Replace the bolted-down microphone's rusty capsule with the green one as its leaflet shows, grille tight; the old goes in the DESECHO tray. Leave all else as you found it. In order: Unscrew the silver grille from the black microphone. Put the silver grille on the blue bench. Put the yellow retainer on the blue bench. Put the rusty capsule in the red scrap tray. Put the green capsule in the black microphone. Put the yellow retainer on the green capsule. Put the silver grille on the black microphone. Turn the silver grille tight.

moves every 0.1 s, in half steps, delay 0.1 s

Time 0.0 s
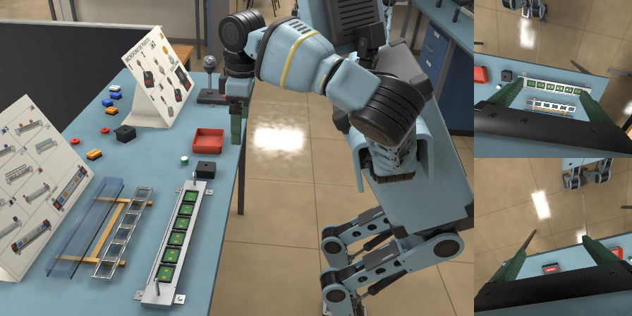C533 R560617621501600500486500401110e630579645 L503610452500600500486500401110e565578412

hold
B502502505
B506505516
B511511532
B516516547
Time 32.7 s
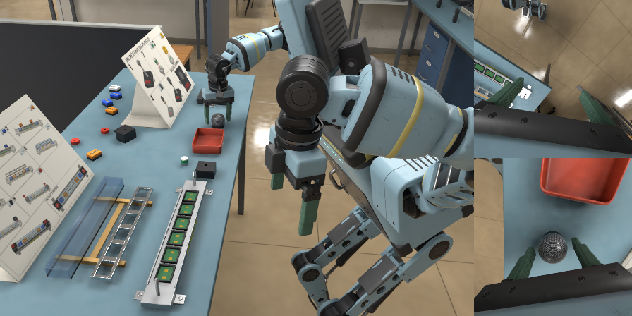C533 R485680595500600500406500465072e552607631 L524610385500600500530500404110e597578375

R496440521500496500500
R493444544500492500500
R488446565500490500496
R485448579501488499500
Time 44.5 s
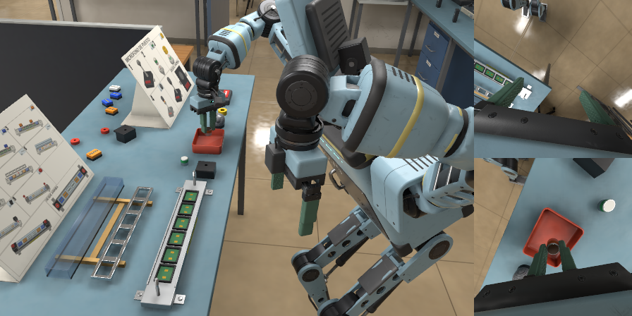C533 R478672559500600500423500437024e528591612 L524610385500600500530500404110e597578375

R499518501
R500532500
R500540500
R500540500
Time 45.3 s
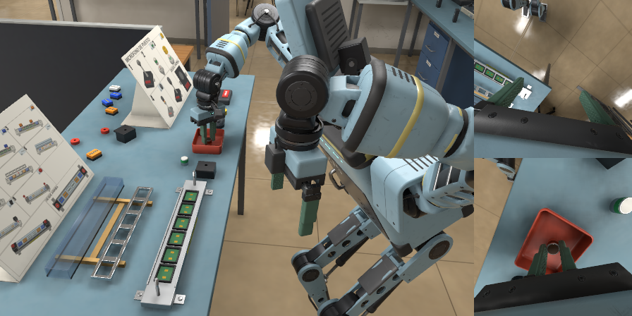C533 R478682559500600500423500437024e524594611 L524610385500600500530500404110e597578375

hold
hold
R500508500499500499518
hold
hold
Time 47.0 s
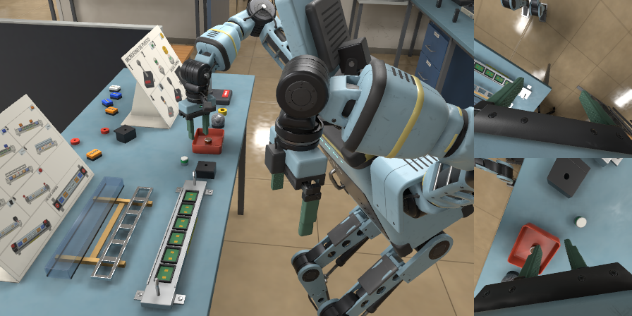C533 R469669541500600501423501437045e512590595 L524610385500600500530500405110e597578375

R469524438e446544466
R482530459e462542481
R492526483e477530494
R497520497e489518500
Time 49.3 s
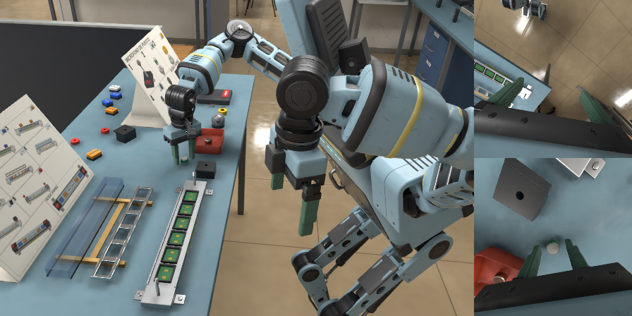C533 R460683531500600500423500437036e501602590 L524610385500600500530500404110e597578375

hold
hold
R500498500500500500490
R500488500500500500490
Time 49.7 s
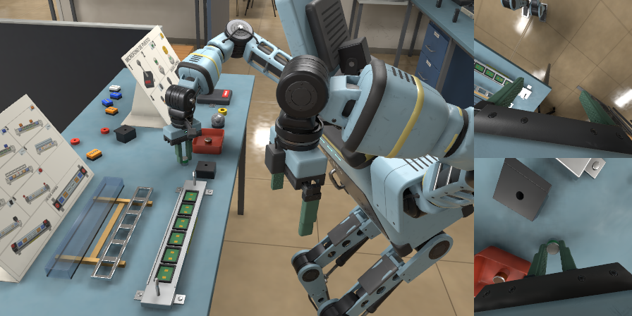C533 R460683531500600500423500437023e501602590 L524610385500600500530500404110e597578375

R500474500
R501456504
R501444513
R503444534
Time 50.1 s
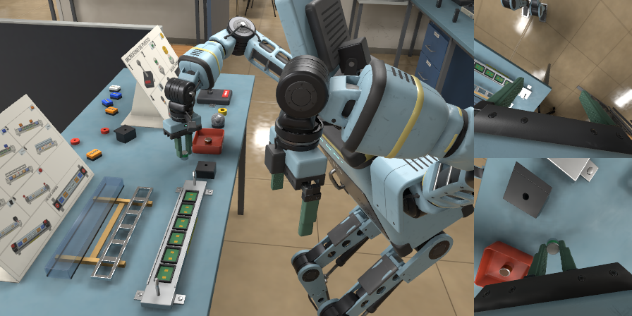C533 R460675532500600499423500437023e504599592 L524610385500600500530500404110e597578375

R504452558
R507464583
R508470599e546520575
R508472605503500500500e548532577
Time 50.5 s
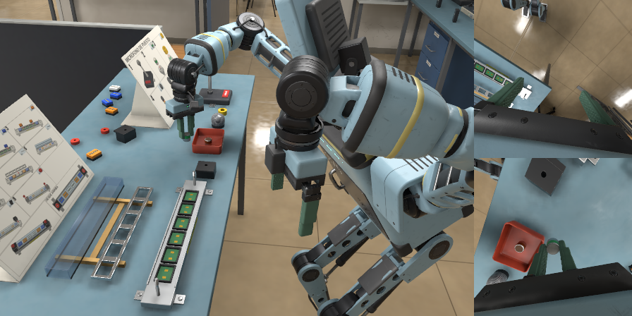C533 R462666548500600499423499437023e513600605 L524610385500600500530500404110e597578375

R508472605
R508474605
R508474605
R509474606
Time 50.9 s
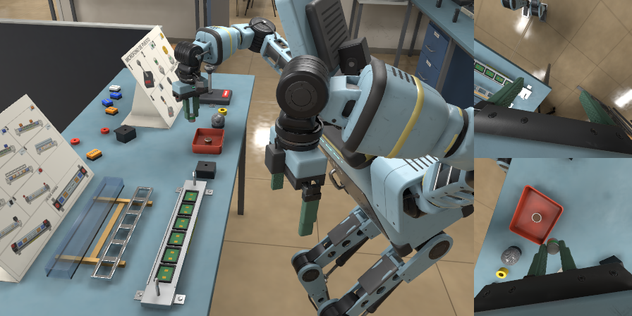C533 R464661570500600499423500437023e524608619 L524610385500600500530500404110e597578375

R509472606
R508472605
R508474605
R509474606503502500500
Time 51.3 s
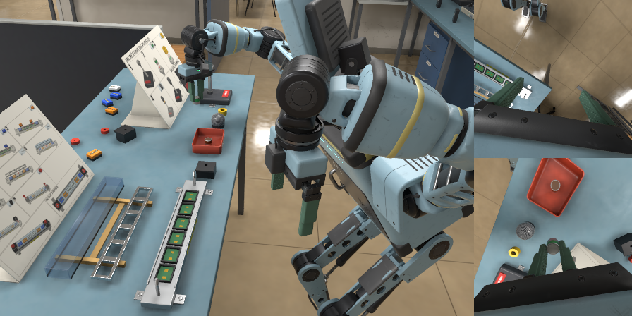C533 R467655592500600499423499436023e532619628 L524610385500600500530500404110e597578375

R508474602
R507480578
R504486555
R503488542
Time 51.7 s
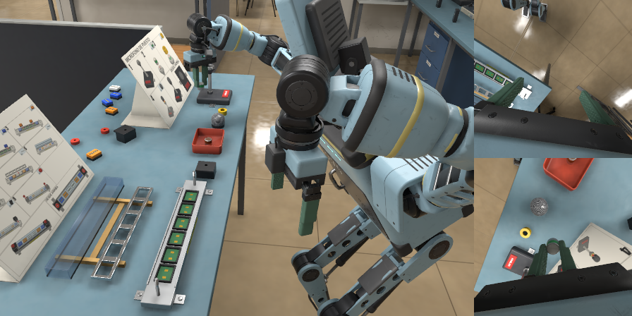C533 R469651609500600500422500437023e536626631 L524610385500600500530500404110e597578375

R503488540
R504488541e513498504
R505486548e520486506
R507484555e523484506
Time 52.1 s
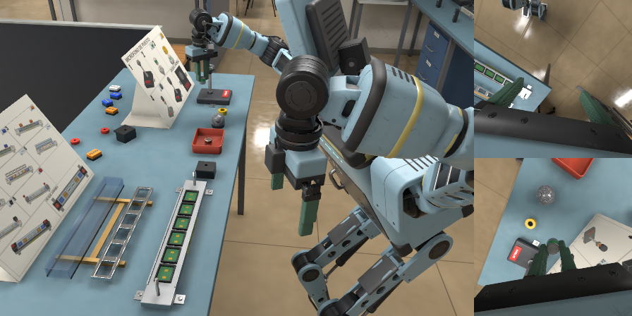C533 R470649618500600500423500437023e538626632 L524610385500600500530500404110e597578375

R507486558e518486504
R507484564e517482503
R508478579e520460500
R508476593e525440495
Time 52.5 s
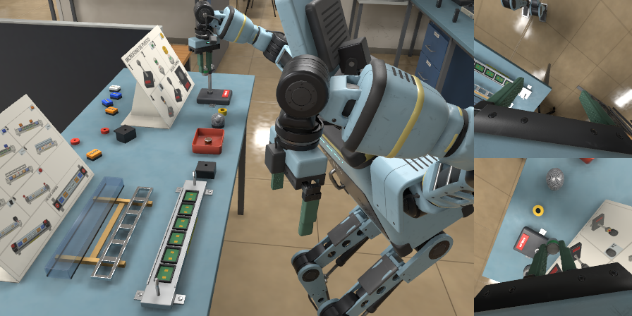C533 R471646629500600499423500436023e541623632 L524610385500600500530500404110e597578375

R508476596e520432489
R506480592e511436483
R505494571501500501500e506456486
R503510548e503478492
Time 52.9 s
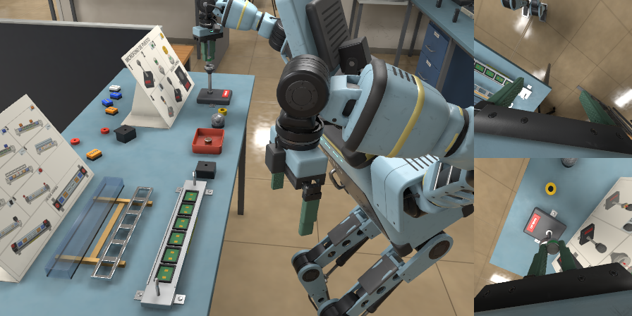C533 R474642651500600499423500437023e544608629 L524610385500600500530500404110e597578375

R500518523
R499516507
hold
R500502500
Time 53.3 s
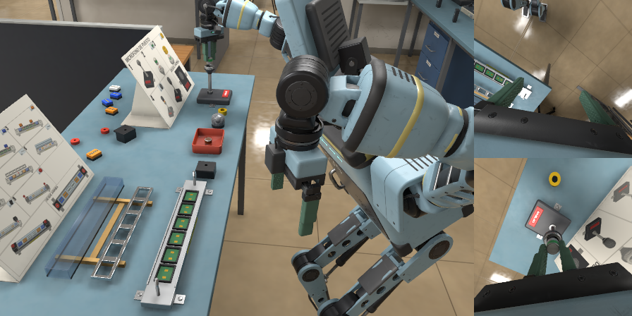C533 R474645654500600500423500437023e545608629 L524610385500600500530500404110e597578375

hold
hold
R500506500
R500512503
R500518503
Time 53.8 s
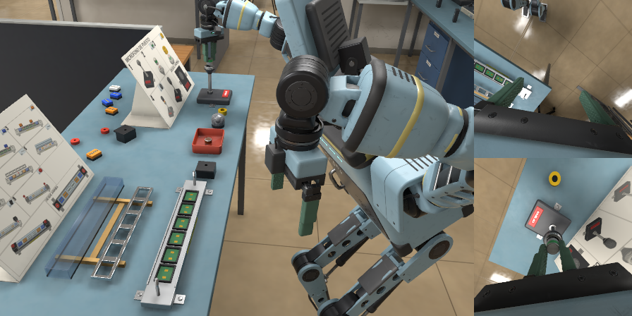C533 R474646654500600500423500437023e545609630 L524610385500600500530500404110e597578375

R501520501
R500518500
R500514500
R500508500
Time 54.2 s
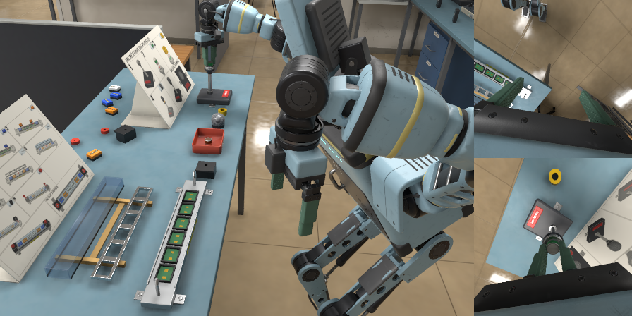C533 R474650654500600500423500436023e546611631 L524610385500600500530500404110e597578375

hold
hold
R500506500500500500518
hold
hold
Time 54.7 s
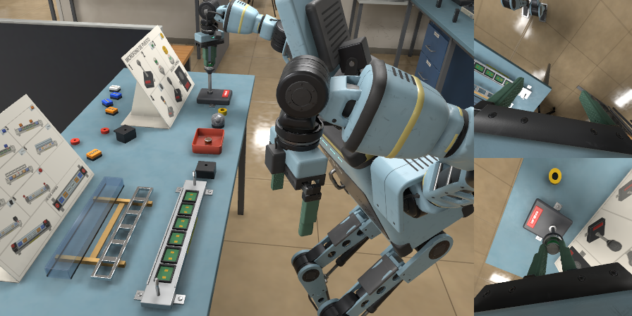C533 R474650654500600500423500437030e546611631 L524610385500600500530500404110e597578375

hold
R500494500
R500486500
R501476496
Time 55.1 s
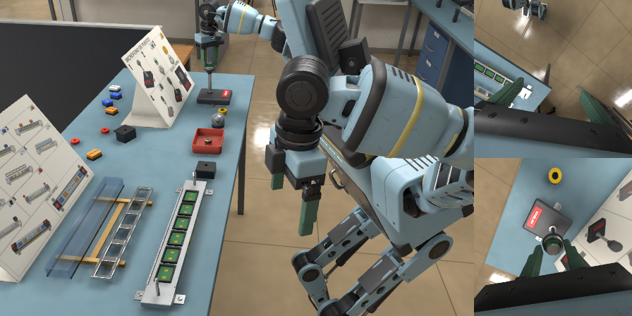C533 R474650654500600500423500437041e546611631 L524610385500600500530500404110e597578375

R506466489
R514468472500500500503e517478497
R523486449e537474500
R530510434500500500505e551484506
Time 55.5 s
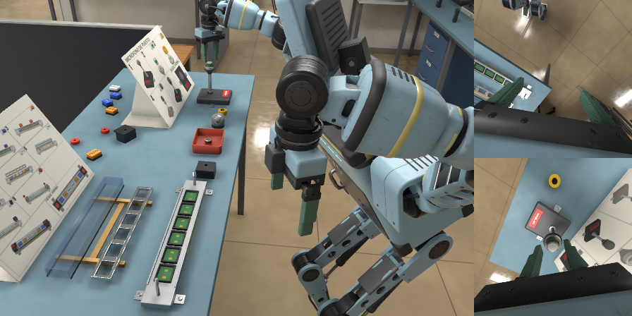C533 R476644650500600500423500437045e550606630 L524610385500600500530500405110e597578375

R536534425e555494510
R534554427499502499503
R530570434
R526580441499500499503
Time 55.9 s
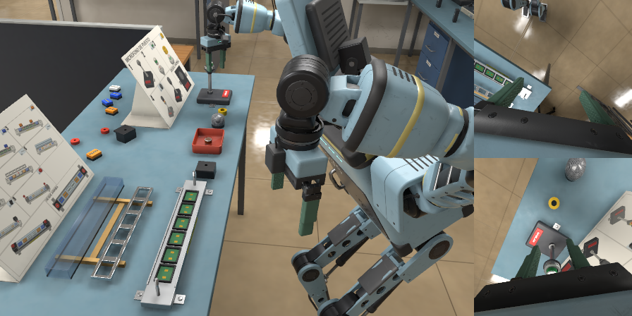C533 R482652634500600500422500437051e560606632 L524610385500600500530500404110e597578375

R526586444
R523584449
R519580459
R512566472
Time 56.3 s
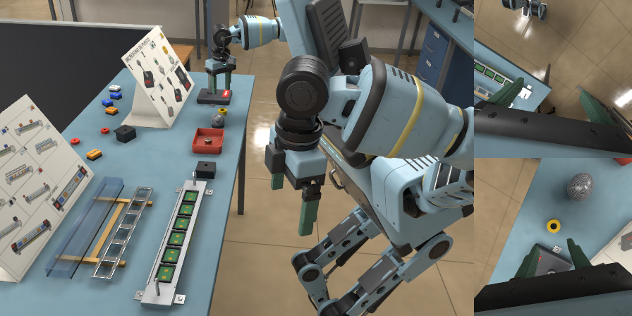C533 R487670622500600500423500437054e564607632 L524610385500600500530500404110e597578375

R506548486
R501528496
hold
hold
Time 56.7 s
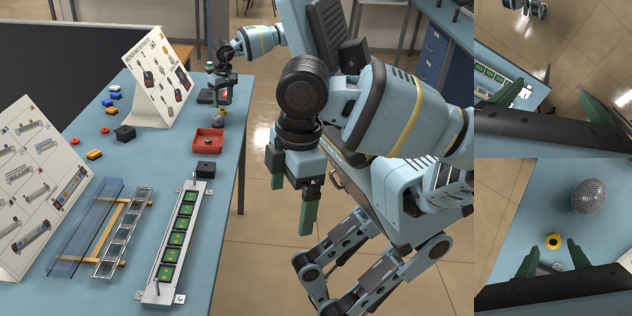C533 R488679620500600500423500437054e563608633 L524610385500600500530500404110e597578375

hold
hold
R500506500
R500514500
R500526500
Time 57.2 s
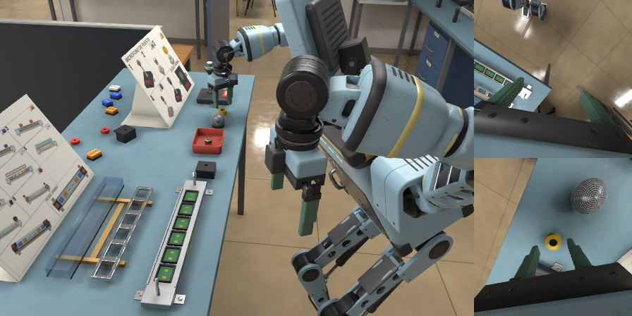C533 R488679620500600500423500437054e563608633 L524610385500600500530500404110e597578375

R500532500
R500528500
R500518500
R500510500
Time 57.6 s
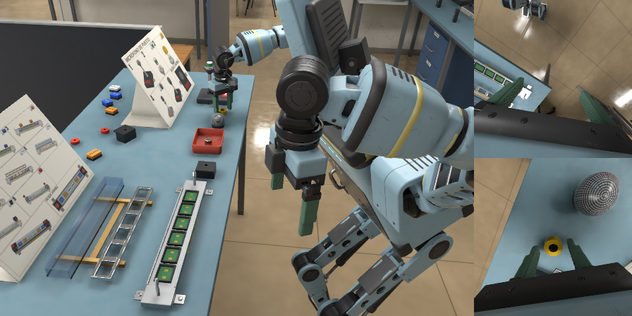C533 R488685619500600500423500437054e562609633 L524610385500600500530500404110e597578375

hold
hold
R500500500500500500469
hold
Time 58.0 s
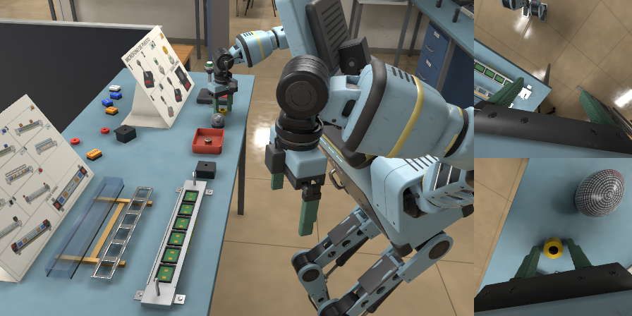C533 R488686619500600500423500437054e562609633 L524610385500600500530500404110e597578375

hold
hold
R500496500500500500490
R500486500500500500490
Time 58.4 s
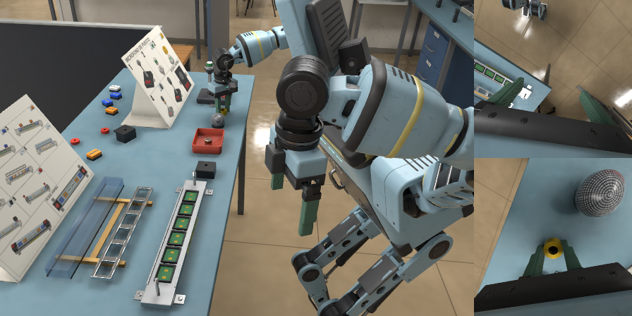C533 R488686619500600500423500437034e562609633 L524610385500600500530500404110e597578375

R499470501500500500490
R497446506
R496426513
R490412527
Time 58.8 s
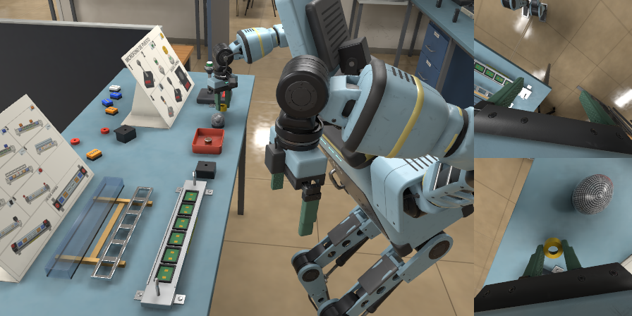C533 R488677620500600500423500437034e563607632 L524610385500600500530500404110e597578375

R484408538
R480406545500500500500e487500499
R477408551
R474414556
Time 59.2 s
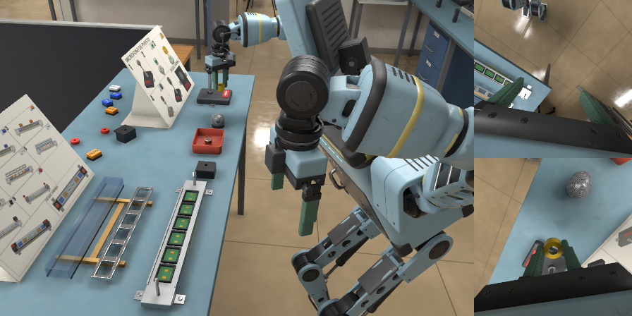C533 R484657629500600500423500437034e561606632 L524610385500600500530500404110e597578375

R470422563
R466440573e451490487
R463462579e445486481
R466484570e449486480
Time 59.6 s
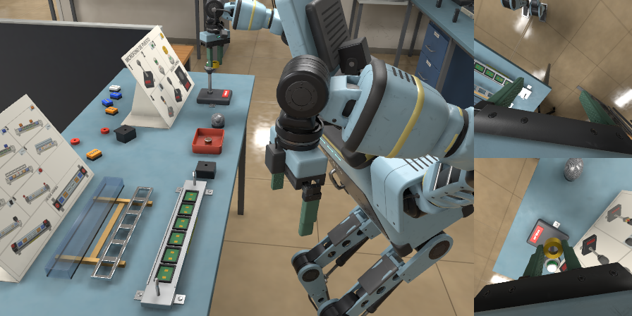C533 R478642644500600499422500437034e550604629 L524610385500600500530500404110e597578375

R473504555e459494484
R484514532
R493518513
hold
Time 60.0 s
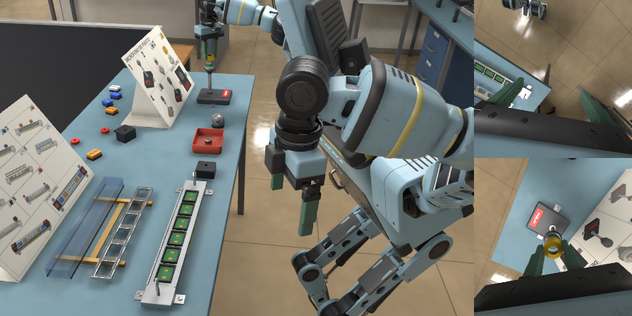C533 R474643653501600499422500437034e545604628 L524610385500600500530500404110e597578375

R500504500501500501500
hold
hold
hold
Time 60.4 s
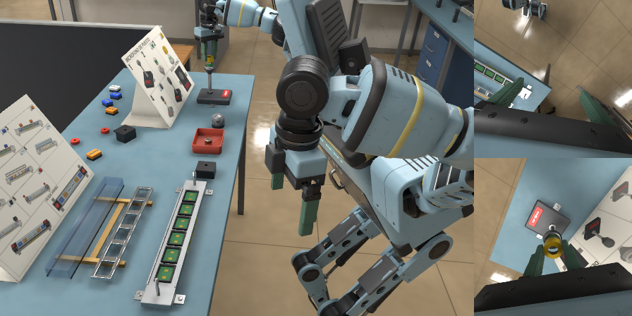C533 R474644653500600500422500437034e545604628 L524610385500600500530500404110e597578375

hold
R501502501
R500506503
R500512503
R499516501
R500518500
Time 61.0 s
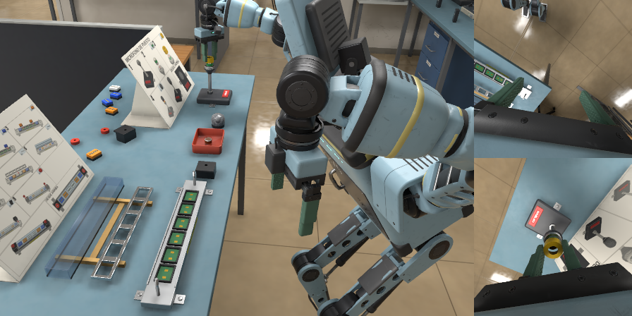C533 R474646654500600500422500437034e546605629 L524610385500600500530500404110e597578375

R500518500
R500514500
R500510500
hold
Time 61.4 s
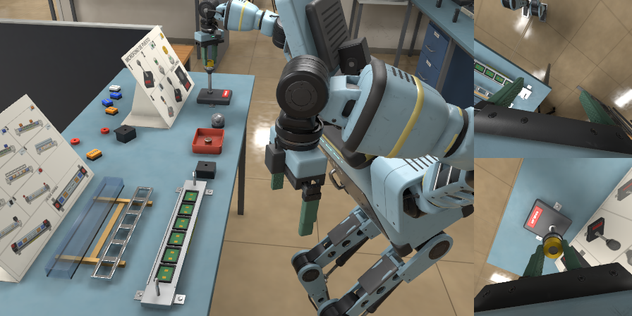C533 R474649654500600500422500437034e546607629 L524610385500600500530500404110e597578375

hold
hold
R501504501500500500520
hold
R500504500
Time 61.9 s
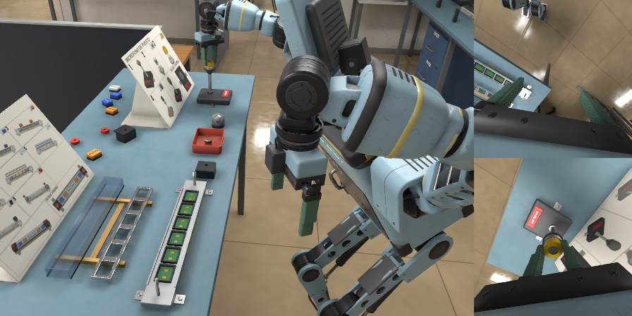C533 R474649654500600500422500437043e547607629 L524610385500600500530500404110e597578375

hold
R500494500
R500486500
R500474494
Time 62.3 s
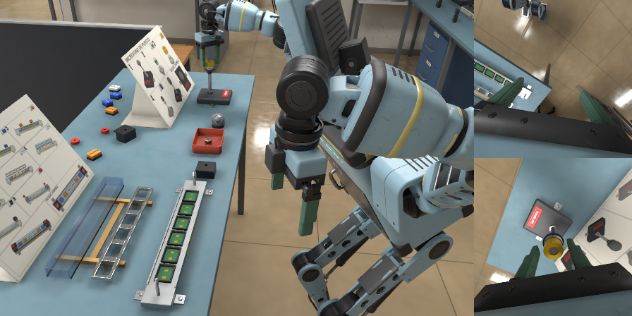C533 R474649654500600500422500437054e546606629 L524610385500600500530500404110e597578375

R501464487
R506468472500504500503
R513488448499508499500
R516510425499512499504
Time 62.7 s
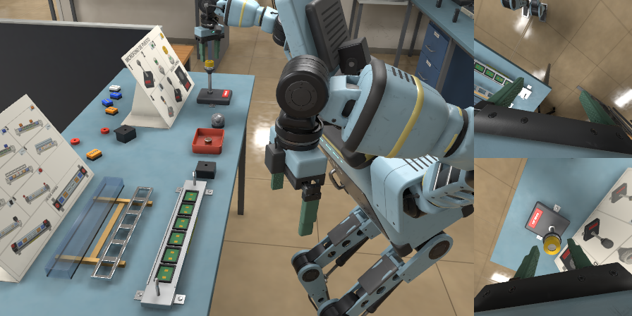C533 R475643649500600500421500439057e549603628 L524610385500600500530500404110e597578375

R519528411500514500500
R520540404500516500504
R519548405497516500500
R518552407497516500504
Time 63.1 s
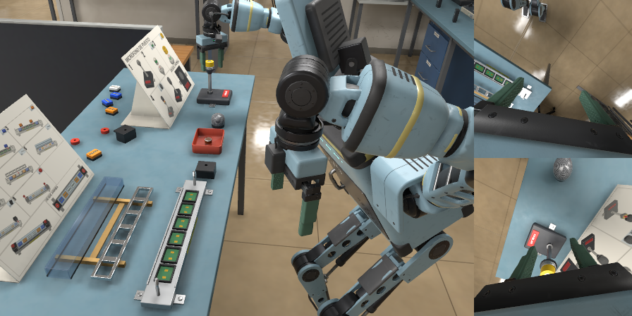C533 R478649630500600501415500447065e556603630 L524610385500600500530500404110e597578375

R518554407497516500500
R519554408499514499504
R519556408499514499500
R516556414497514500500
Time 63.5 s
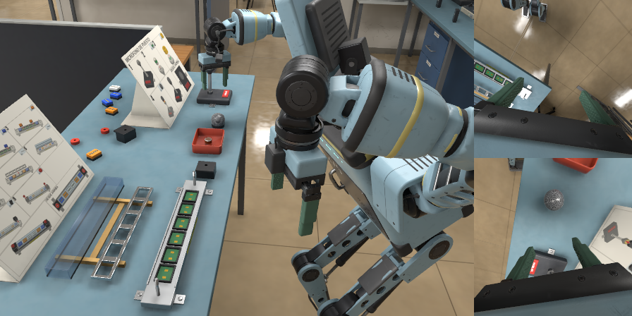C533 R482660610500600501410500457073e556603630 L524610385500600500530500404110e597578375

R515556424499512501500
R510548445500510500500
R506536466
R503522486497502500503
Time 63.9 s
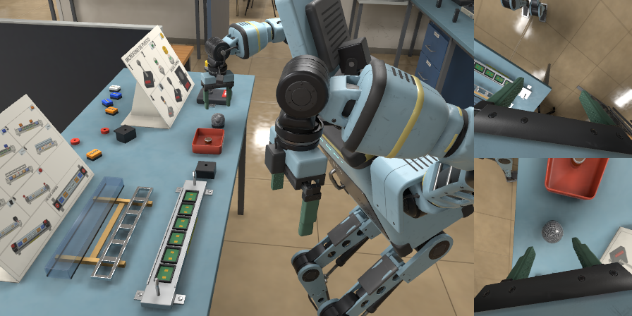C533 R484671596500600501406500465073e553604630 L524610385500600500530500404110e597578375

R501510496
hold
hold
hold
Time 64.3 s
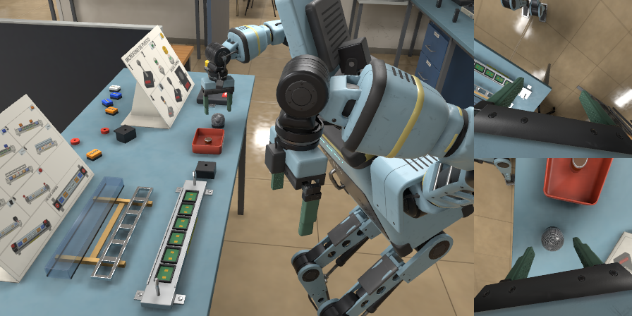C533 R485673595500600500406500465076e553605630 L524610385500600500530500404110e597578375

hold
R500508500
R500516500
R500528500
R501538501
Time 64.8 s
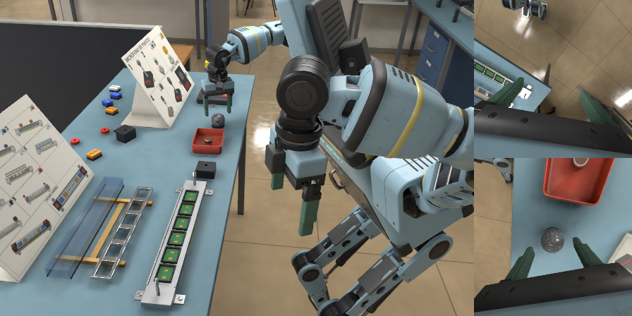C533 R485676595500600499406500465076e552606630 L524610385500600500530500404110e597578375

R503542500
R501542499
R500532500
R500522500
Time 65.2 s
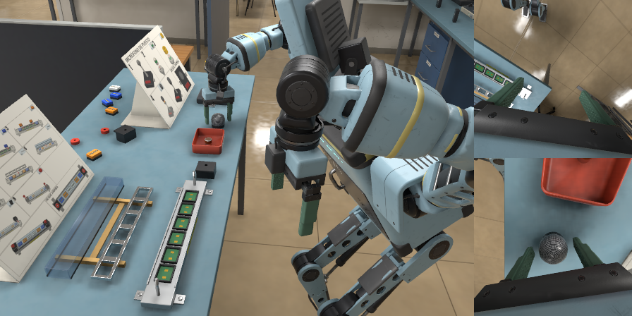C533 R485685595500600499406500465076e550608631 L524610385500600500530500404110e597578375

hold
hold
R500500500
R500500500500500500463
hold
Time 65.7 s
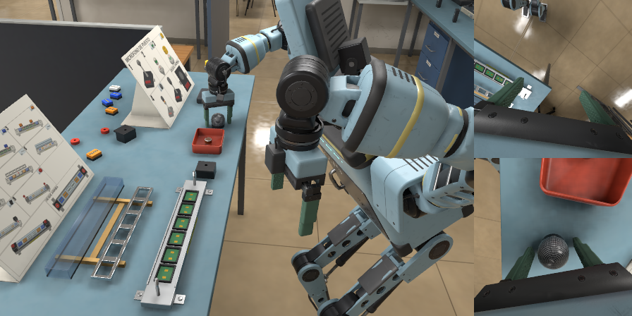C533 R485686595500600499406500465076e550608631 L524610385500600500530500404110e597578375

hold
hold
hold
hold
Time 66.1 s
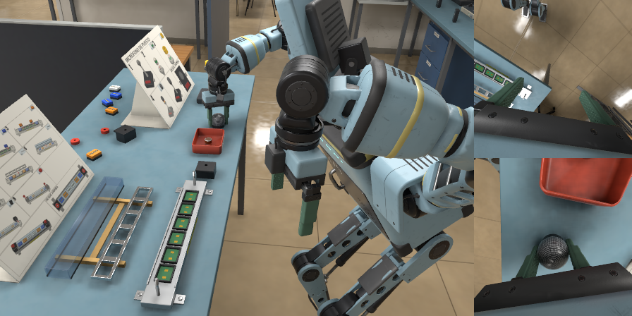C533 R485686595500600499406500465050e550608631 L524610385500600500530500404110e597578375

R500494500500500500490
R500482500
R499462504
R499442510501498501500
R494430525500494500500
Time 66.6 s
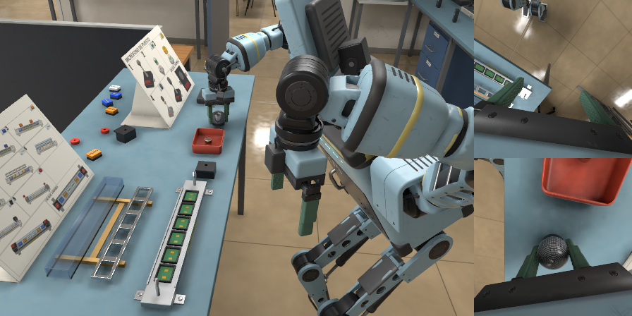C533 R485680595500600500406500465050e552606630 L524610385500600500530500404110e597578375

R491428545500490500500
R487428561500488500500
R485430573501488499500
R484432578501486499500
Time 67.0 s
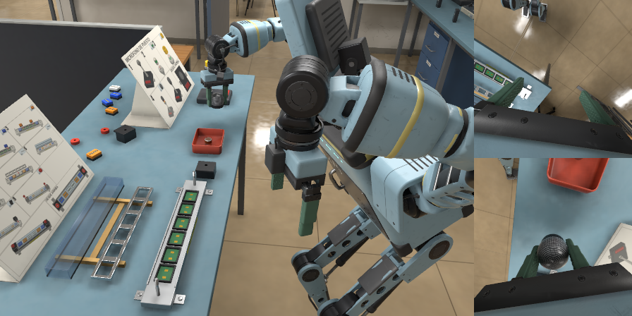C533 R483665606500600499409499458050e557602630 L524610385500600500530500404110e597578375

R484432578501484501500
R484430578501484501500
R484430578501484499500
R482436579501484499500
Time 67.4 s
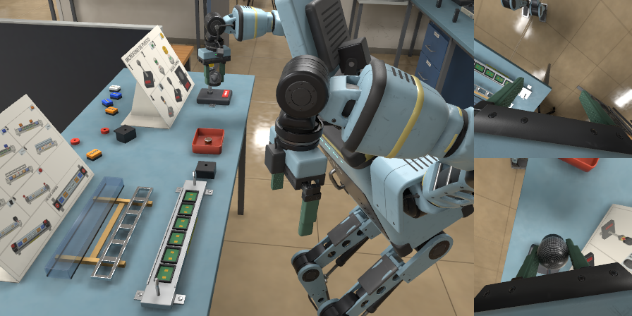C533 R480650623500600499415499448050e556602629 L524610385500600500530500404110e597578375

R481444583503486500500
R481458586503486500500
R480476590503484500500
R481496583501486501500
